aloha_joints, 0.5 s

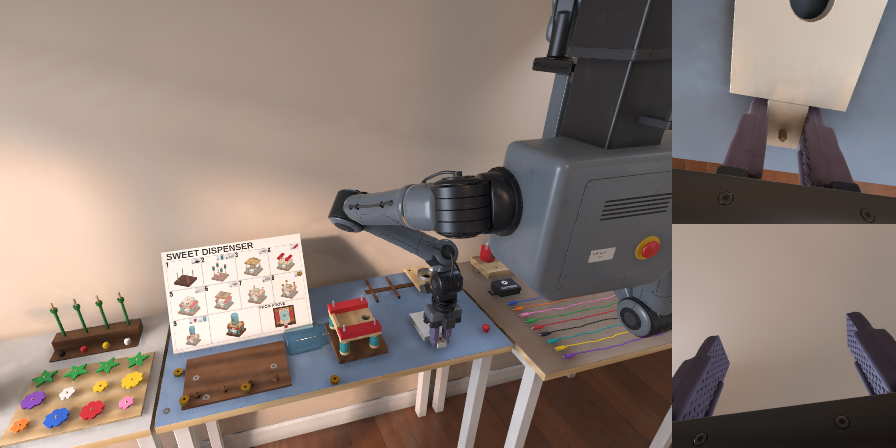R joints -10 6 1 138 -2 -20 -23, 513 -245 472, 95 6 30, 10 87 -49, 94. L joints 71 28 -124 119 -58 -35 -2, 241 133 17, 0 0 -100, 3 -100 0, 27. Torso joints 506. Base. Camera -555 608 845, 88 -19 -44, -22 -98 -2
[1.235, 0.484, -2.160, 2.073, -1.015, -0.606, -0.040, 0.29, -0.174, 0.103, 0.019, 2.411, -0.035, -0.351, -0.406, 1.00, 0.506, 0.000, 0.000, 0.000]

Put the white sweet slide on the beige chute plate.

[1.390, 0.580, -2.092, 2.266, -1.183, -0.512, 0.342, 0.18, -0.172, 0.103, 0.018, 2.412, -0.035, -0.355, -0.407, 1.00, 0.505, 0.000, 0.000, 0.000]
